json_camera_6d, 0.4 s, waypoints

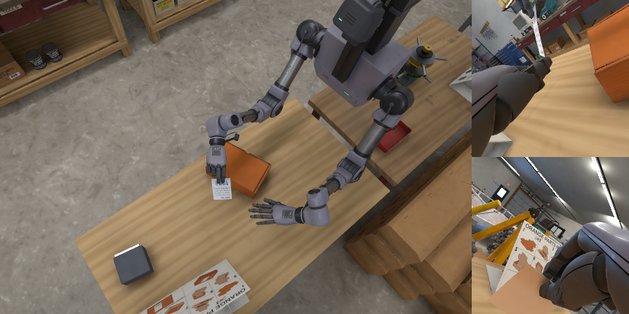R -59 91 1243, -2 91 41, 5 41 -91, 0, tips 15 43 124, 21 54 124, 5 54 125, -12 43 56, -28 40 51. L 154 247 1313, -33 36 87, 93 28 24, 29, tips 55 -104 74, 30 -141 100, 5 -153 102, -20 -144 97, -44 -120 88. Base. Camera 2190, 5 -43 -90
{"right": {"position": [-0.059, 0.091, 1.243], "rotation": [0.999, 0.001, 0.054, 0.049, 0.412, -0.910], "gripper": 0.000, "thumb": [0.015, 0.043, 0.124], "index": [0.021, 0.054, 0.124], "middle": [0.005, 0.054, 0.125], "ring": [-0.012, 0.043, 0.056], "little": [-0.028, 0.040, 0.051]}, "left": {"position": [0.154, 0.247, 1.313], "rotation": [0.154, -0.890, 0.429, 0.931, 0.276, 0.239], "gripper": 0.029, "thumb": [0.055, -0.104, 0.074], "index": [0.030, -0.141, 0.100], "middle": [0.005, -0.153, 0.102], "ring": [-0.020, -0.144, 0.097], "little": [-0.044, -0.120, 0.088]}, "base": [0.000, 0.000, 0.000]}

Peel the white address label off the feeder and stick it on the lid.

{"right": {"position": [-0.060, 0.092, 1.243], "rotation": [0.999, 0.001, 0.054, 0.049, 0.413, -0.909], "gripper": 0.000, "thumb": [0.016, 0.053, 0.120], "index": [0.020, 0.048, 0.122], "middle": [0.005, 0.050, 0.123], "ring": [-0.012, 0.043, 0.056], "little": [-0.027, 0.040, 0.051]}, "left": {"position": [0.154, 0.247, 1.312], "rotation": [0.153, -0.890, 0.429, 0.930, 0.277, 0.242], "gripper": 0.029, "thumb": [0.056, -0.103, 0.075], "index": [0.031, -0.144, 0.096], "middle": [0.005, -0.153, 0.102], "ring": [-0.020, -0.144, 0.097], "little": [-0.044, -0.122, 0.086]}, "base": [-0.058, 0.103, -0.201]}
